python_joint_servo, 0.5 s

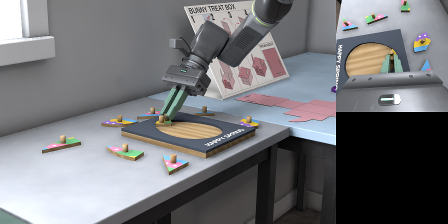R joints 35 79 46 -141 -79 -131, 692 -213 819, 12 67 -74, 98 -18 0, 11. Torso joints 491. Camera 24 795 1158, 53 -80 -27, -83 -55 0
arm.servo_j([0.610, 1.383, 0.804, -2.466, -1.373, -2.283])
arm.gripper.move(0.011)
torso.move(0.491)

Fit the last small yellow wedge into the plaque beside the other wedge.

arm.servo_j([0.610, 1.384, 0.800, -2.467, -1.375, -2.290])
arm.gripper.move(0.024)
